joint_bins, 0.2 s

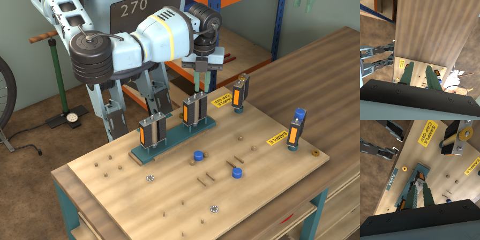R joints 94 18 -87 107 83 -93 -45, 378 -19 1000, 0 0 -100, 72 70 0, 15. L joints 102 53 -64 104 96 -114 -37, 436 299 1176, 0 0 -100, 100 1 0, 32. Torso joints 499. Base. Camera 1187 -723 1762, -61 47 -64, 61 79 0

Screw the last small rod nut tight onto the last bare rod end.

129 128 126 128 129 130 42 35 128 128 128 128 128 128 128 74 128 128 128 128
